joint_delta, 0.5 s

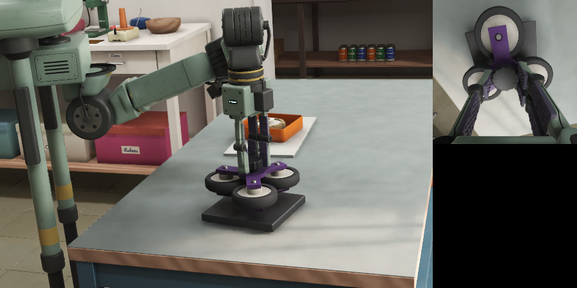R joints 9 108 74 82 74 107 127, 553 -431 107, 0 0 -100, 68 73 0, 37. Torso joints 556. Base. Camera 426 -1685 543, 5 95 -30, 99 -8 -7

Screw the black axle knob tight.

R506514491482492515514524
